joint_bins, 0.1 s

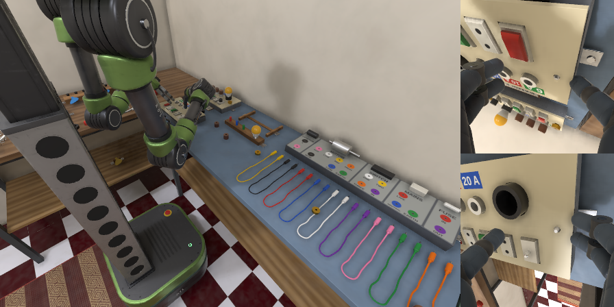R joints -35 5 103 52 -69 123, 427 168 863, 0 41 -91, -1 -91 -41, 70, tips 0 -44 146, 12 43 147, -12 43 146. L joints 41 -14 126 7 -79 -127, 416 377 859, 45 -42 -79, 21 91 -36, 69, tips 0 44 145, 12 -42 147, -12 -42 147. Torso joints 600. Base. Camera -30 -709 1413, 48 58 -65, 77 -64 0

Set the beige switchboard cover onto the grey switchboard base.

128 128 127 128 129 127 110 128 128 128 128 128 128 128 128 128 128 128 127 128 129 128 110 128 128 128 128 128 128 128 128 128 128 128 128 128
